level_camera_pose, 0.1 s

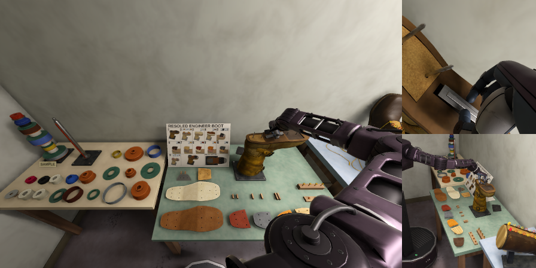R 367 445 508, 33 94 3, -1 -3 100, 5, tips 15 26 91, 16 50 91, 6 38 52, -8 35 47, -18 35 43. Base. Camera 753, 0 65 76, 100 0 0
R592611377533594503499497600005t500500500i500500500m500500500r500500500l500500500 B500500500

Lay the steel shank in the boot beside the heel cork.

R591613377535594503498497600000t500504498i501495498
